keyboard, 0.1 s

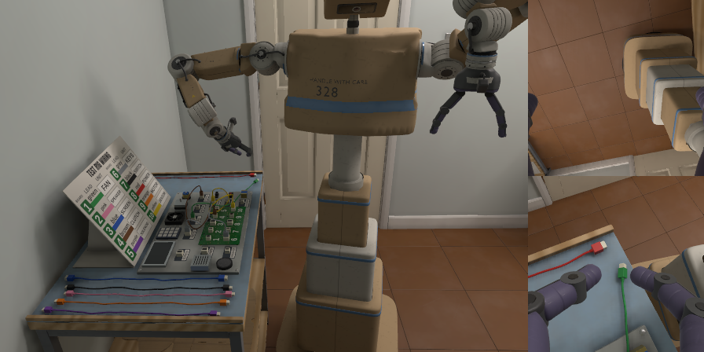R -110 626 1460, 39 72 58, 85 -6 -52, 23, tips 0 -20 146, 0 20 146. L 466 356 913, 0 100 0, -96 0 27, 126, tips 0 75 146, 0 -74 147. Base. Camera 772, -2 45 89, 100 5 0

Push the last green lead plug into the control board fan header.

R> d8 f8 w5 i1 l1
